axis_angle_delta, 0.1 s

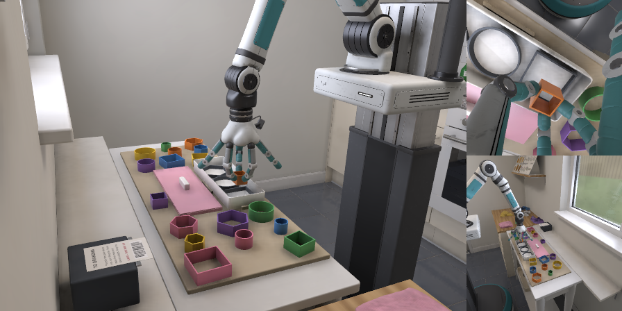R 494 50 88, 0 0 -100, 41 91 0, 32, tips 0 -23 147, 109 -36 133, 15 20 147, -14 19 146, -105 -34 136. Base. Camera 931 947 496, -40 -85 -34, -91 41 2

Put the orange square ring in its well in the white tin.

position: 0.0 0.1 -0.4; rotation: -0.22 0.98 0.00 1.2; gripper: 2.8; thumb: 0.0 0.2 -0.1; index: 0.0 0.0 0.0; middle: -0.1 -0.2 -0.1; ring: 0.1 -0.1 -0.1; little: -0.4 -0.1 -0.4
base: 0.0 0.0 0.0
